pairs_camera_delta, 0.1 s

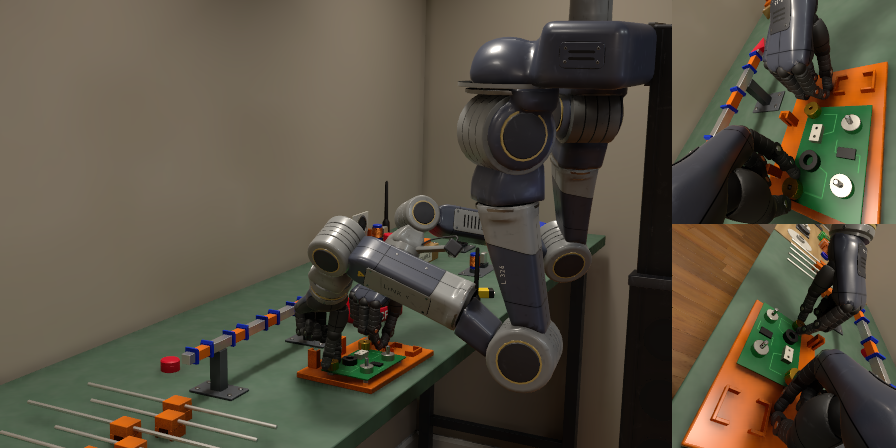R 77 206 1624, -2 98 19, -67 13 -73, 0, tips 15 39 121, 17 52 123, 6 43 73, -10 40 64, -21 40 58. L -8 214 1500, 0 98 19, 20 18 -96, 1, tips 4 -36 125, 28 -59 126, 7 -44 70, -10 -41 62, -22 -40 57. Base. Camera 533, 1 -98 -19

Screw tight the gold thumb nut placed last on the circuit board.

R: position x=+0 y=+13 z=+4 rotation rx=+0.3 ry=+0.1 rz=-0.6 grip=+5 thumb thumb_x=+0 thumb_y=-6 thumb_z=+3 index index_x=-2 index_y=+8 index_z=+3 middle middle_x=+0 middle_y=+0 middle_z=+0 ring ring_x=+0 ring_y=+0 ring_z=+0 little little_x=+0 little_y=+0 little_z=+0 | L: position x=-1 y=+1 z=+1 rotation rx=-0.1 ry=+0.2 rz=+0.0 grip=+3 thumb thumb_x=-4 thumb_y=+3 thumb_z=-1 index index_x=+2 index_y=-3 index_z=-1 middle middle_x=+0 middle_y=+0 middle_z=+0 ring ring_x=+0 ring_y=+0 ring_z=+0 little little_x=+0 little_y=+0 little_z=+0 | base forward=+0 left=+0 turn_left=+0.0
